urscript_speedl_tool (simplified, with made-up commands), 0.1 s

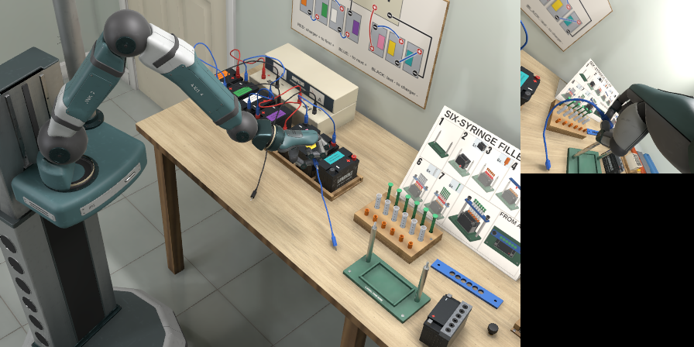R 166 1179 1296, 46 88 -10, 87 -43 23, 1, tips 18 35 106, 19 56 108, 6 46 62. Base. Camera 2226, 1 68 73, 100 -2 0

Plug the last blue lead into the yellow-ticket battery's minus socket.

speedl(in_tool([0.168, -0.150, 0.134, -0.27, 0.90, 0.92]), a=5)
rq_move(255)
set_thumb([0.000, 0.021, -0.010])
set_index([0.010, -0.010, -0.020])
set_middle([0.000, 0.000, 0.000])
set_base([0.000, 0.000, 0.00])
